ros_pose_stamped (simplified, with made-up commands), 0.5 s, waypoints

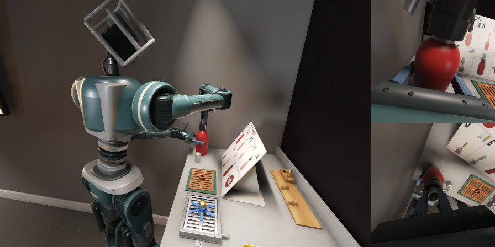R 570 -133 242, 0 0 -100, -43 -90 0, 25. L 571 -137 99, 41 -90 -18, -91 -41 -1, 83. Base. Camera -394 -625 573, 79 52 -31, 56 -83 4
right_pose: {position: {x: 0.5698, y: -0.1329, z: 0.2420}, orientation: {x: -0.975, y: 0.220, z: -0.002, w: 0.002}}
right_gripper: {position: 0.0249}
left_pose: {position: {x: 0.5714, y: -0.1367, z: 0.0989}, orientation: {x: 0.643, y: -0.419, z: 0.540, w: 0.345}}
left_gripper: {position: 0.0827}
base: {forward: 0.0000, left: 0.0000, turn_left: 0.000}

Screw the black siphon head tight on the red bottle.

right_pose: {position: {x: 0.5688, y: -0.1327, z: 0.2418}, orientation: {x: -0.732, y: 0.681, z: -0.002, w: 0.001}}
right_gripper: {position: 0.0004}
left_pose: {position: {x: 0.5718, y: -0.1368, z: 0.0987}, orientation: {x: 0.645, y: -0.418, z: 0.539, w: 0.345}}
left_gripper: {position: 0.0728}
base: {forward: 0.0002, left: -0.0001, turn_left: 0.000}
